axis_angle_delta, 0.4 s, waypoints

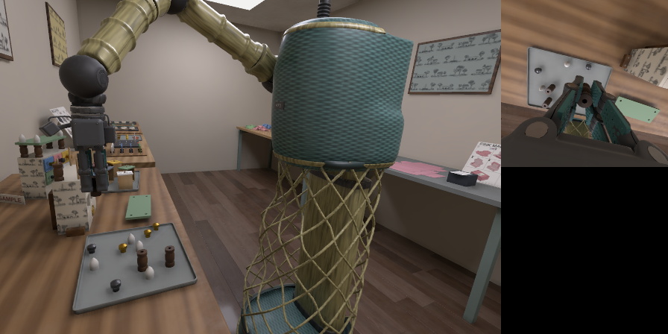R 772 131 190, -1 -1 -100, -5 -100 1, 16. Base. Camera 719 800 394, -45 -86 -25, -89 45 6

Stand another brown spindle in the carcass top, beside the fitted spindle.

position: 4.3 -12.2 8.7; rotation: 0.00 -0.09 1.00 2.0; gripper: 0.0
base: 0.0 0.0 0.0
